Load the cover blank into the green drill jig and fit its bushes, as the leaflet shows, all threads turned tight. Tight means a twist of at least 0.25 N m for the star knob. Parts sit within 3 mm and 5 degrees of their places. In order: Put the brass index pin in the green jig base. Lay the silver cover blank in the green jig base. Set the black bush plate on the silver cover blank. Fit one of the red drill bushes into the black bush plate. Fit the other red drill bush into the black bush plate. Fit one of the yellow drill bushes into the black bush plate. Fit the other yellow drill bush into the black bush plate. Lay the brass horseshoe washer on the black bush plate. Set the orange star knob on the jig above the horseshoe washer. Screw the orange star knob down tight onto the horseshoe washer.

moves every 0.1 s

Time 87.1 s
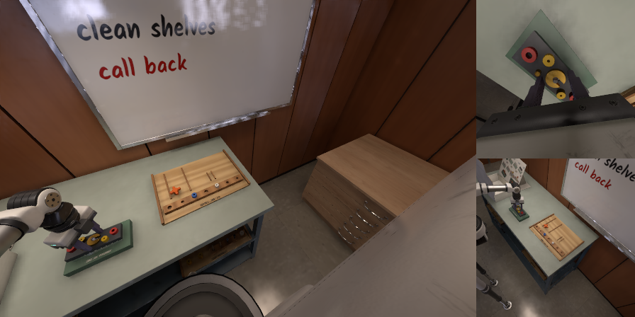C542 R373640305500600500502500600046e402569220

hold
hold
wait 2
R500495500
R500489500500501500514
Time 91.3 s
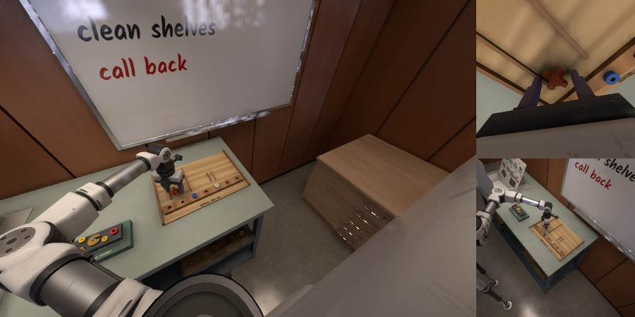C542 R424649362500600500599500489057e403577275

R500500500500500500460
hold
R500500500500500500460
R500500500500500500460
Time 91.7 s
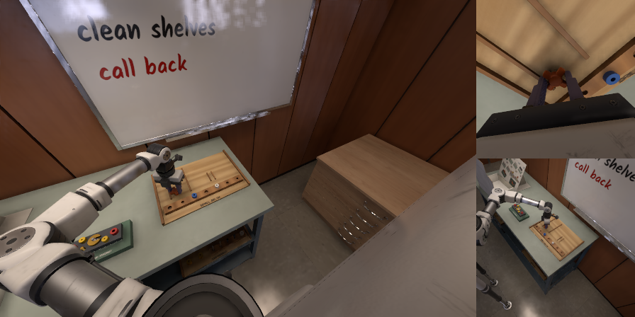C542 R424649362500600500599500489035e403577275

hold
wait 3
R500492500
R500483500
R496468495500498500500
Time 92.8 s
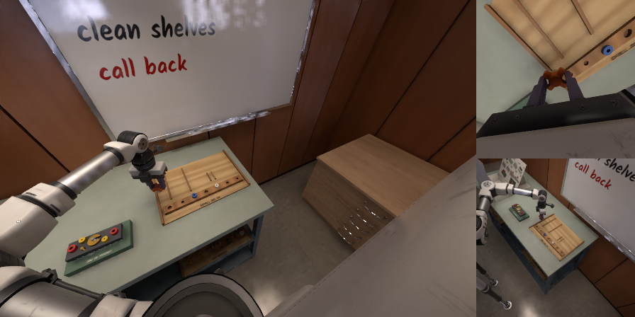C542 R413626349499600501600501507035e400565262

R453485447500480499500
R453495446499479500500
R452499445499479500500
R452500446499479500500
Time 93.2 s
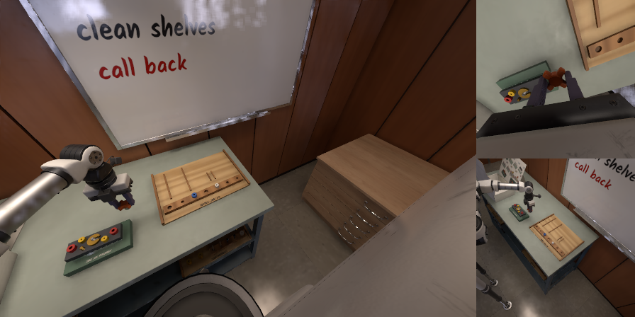C542 R393624326500600500593500536035e399563238

R453501448500480500500
R459504454500482500500
R466508461499485500500
R476511472499489501500
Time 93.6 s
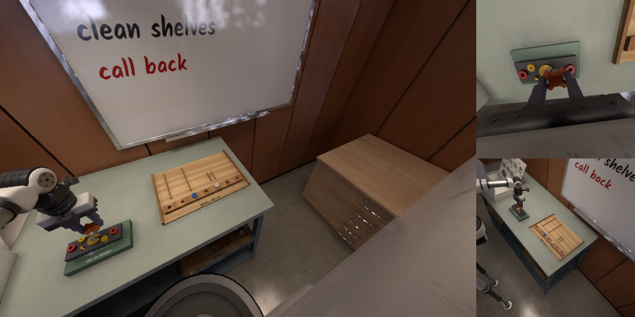C542 R376626308500600500581500558035e402564222

R485513483500493501500
R493510492
R497506497
hold
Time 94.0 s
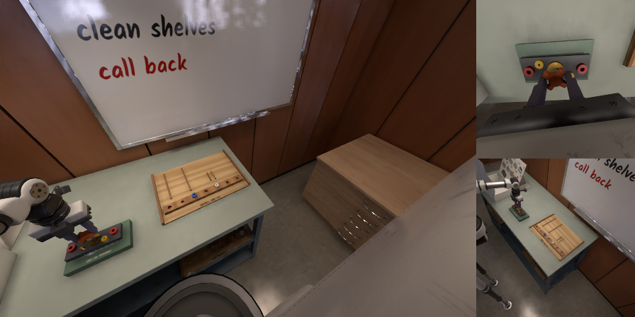C542 R373630305500600500579500561035e402566219

hold
hold
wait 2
R500502500
R499504500
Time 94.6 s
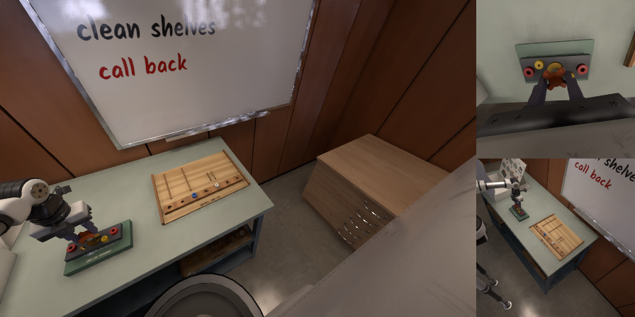C542 R373630305500600500579500561035e402566219

R499505501
R499504501
R500504500
R500503500
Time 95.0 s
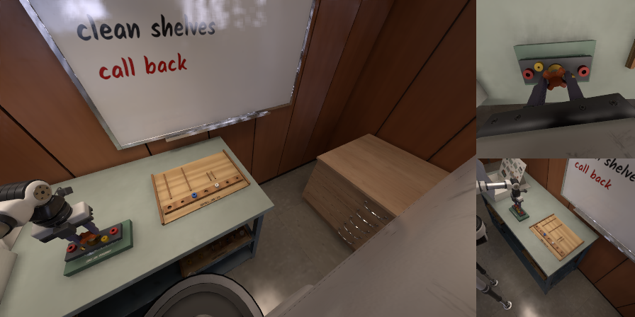C542 R373632305500600500579500561035e402567219

R500503500
hold
hold
R500501500500514500500
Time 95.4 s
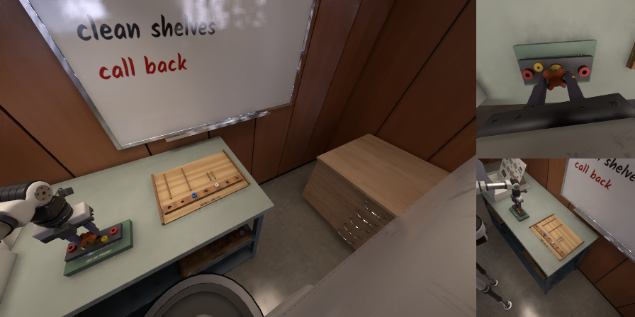C542 R373632305500600500579500561035e402567219

R500501500500529500500
R500501500500536500500
R500501501500536500500e500505499
R500501501500536500500
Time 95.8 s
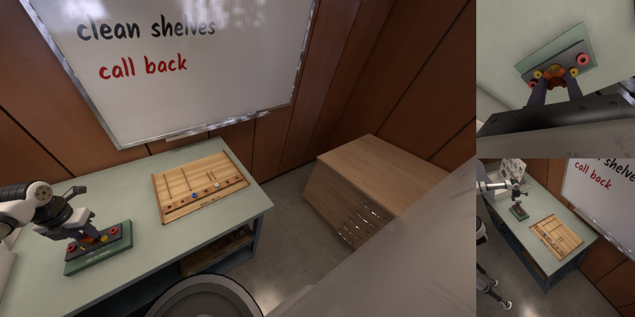C542 R373632305500600500599500513035e402568219

R500501501500534500500
R500501500500522500500
hold
hold
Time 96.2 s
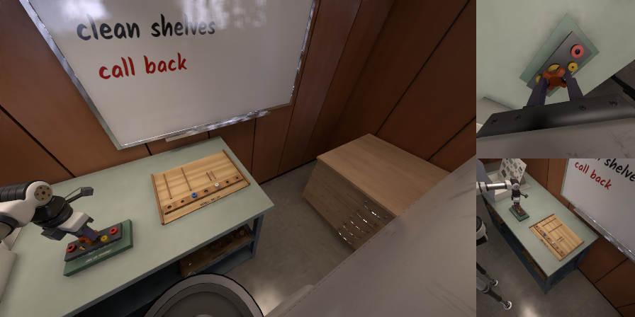C542 R373632305499600500599501487035e402568219

hold
R500501501500500500517
hold
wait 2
R500500500
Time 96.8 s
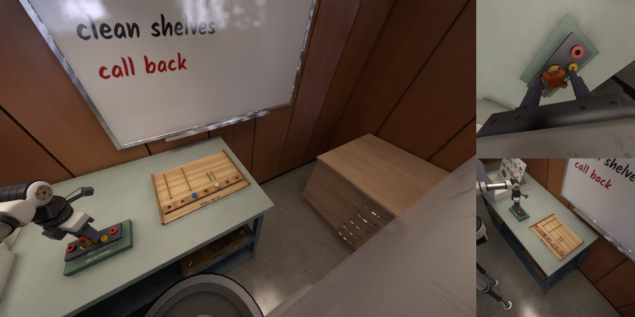C542 R373632305500600500599500487052e402569219

hold
R501500499
R503501499
R507502505500498500500
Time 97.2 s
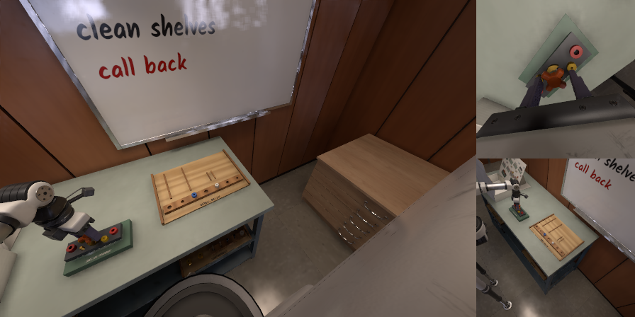C542 R374633305499600500599501487052e402569219

R511501517500496500500
R517500521500495500500
R523500515500494499500
R526500502500493499500
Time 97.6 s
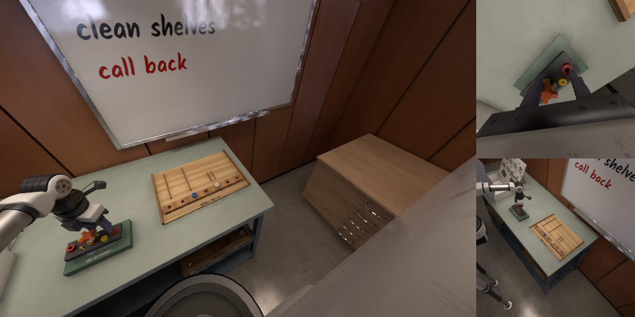C542 R382633311500600500600500496052e401568223

R524500490500494500500
R516500480500494500500
R506500474500494500500
R495501474500494500500e508502477
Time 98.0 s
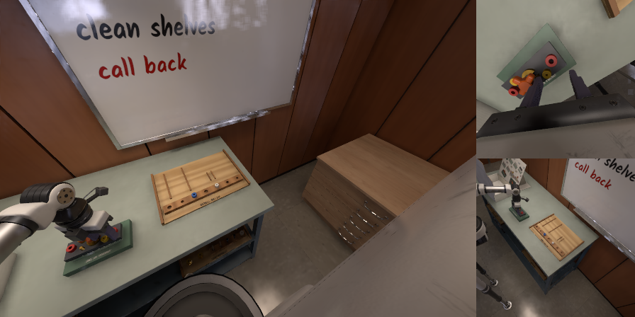C542 R387633303499600500600501504052e403567216

R485501478500494500500e506505483
R477500489500493499500
R474500501500493500500
R476500513500493500500
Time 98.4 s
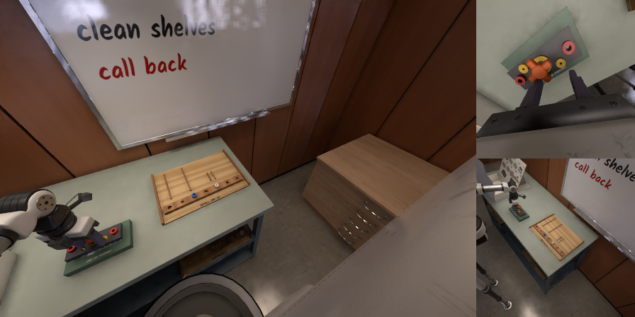C542 R378634300500600500599500514052e404569213

R482501523500494500500
R492501529500494501500
R503500530500494501500
R514500524500494501500
